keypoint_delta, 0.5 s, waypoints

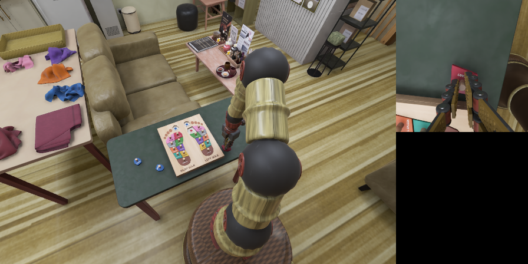R 173 932 540, 0 100 0, 57 0 -83, 10. Base. Camera 967, 0 83 56, 100 0 0

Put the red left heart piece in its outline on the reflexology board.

R463449518508499500491499502 B500500500
